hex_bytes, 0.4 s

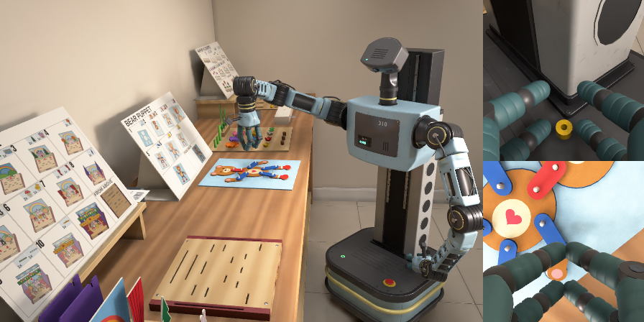R -1 482 1371, 3 100 2, -51 0 86, 0, tips 19 -5 130, 19 8 130, -19 7 130, -19 -7 130. L 670 1066 1428, 6 41 91, 100 0 -7, 21, tips 19 18 131, 19 -19 131, -19 -19 131, -19 19 131. Base. Camera 1343, -3 37 93, 100 7 0

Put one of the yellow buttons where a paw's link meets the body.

800800800800800800FFF800800800800800800800800800800800800800800800800800800DBD8007BE7FF8008387FF8008377FF8007BB807800800800
